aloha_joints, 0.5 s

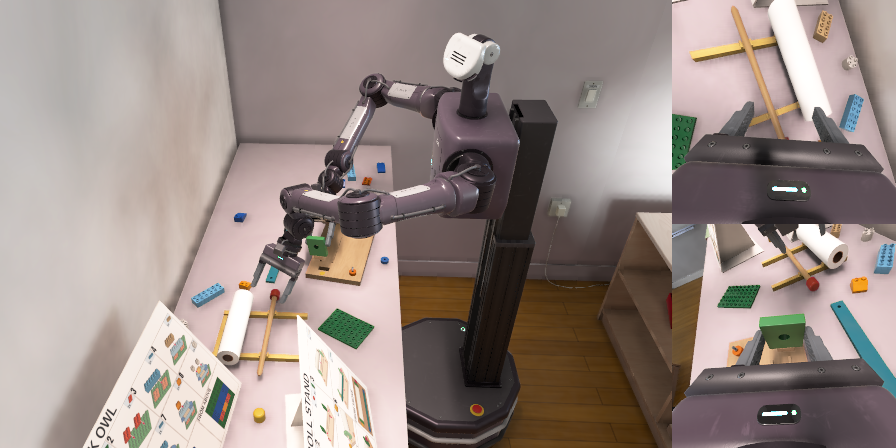R joints 84 44 -120 104 -4 12 -102, 472 21 98, 15 84 -53, 95 -26 -15, 56. L joints 95 31 -114 88 -77 -29 38, 591 251 103, 39 40 -83, 88 -41 22, 85. Torso joints 700. Base. Camera 338 1364 1177, 5 -80 -60, -100 -5 -1
[1.653, 0.536, -1.988, 1.534, -1.341, -0.503, 0.659, 0.77, 1.473, 0.763, -2.099, 1.819, -0.068, 0.202, -1.782, 0.51, 0.700, 0.000, 0.000, 0.000]

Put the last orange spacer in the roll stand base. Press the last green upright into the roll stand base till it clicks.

[1.613, 0.443, -2.018, 1.258, -1.379, -0.542, 0.897, 0.77, 1.437, 0.718, -2.123, 1.849, 0.017, 0.130, -1.962, 0.42, 0.699, 0.000, 0.000, 0.000]
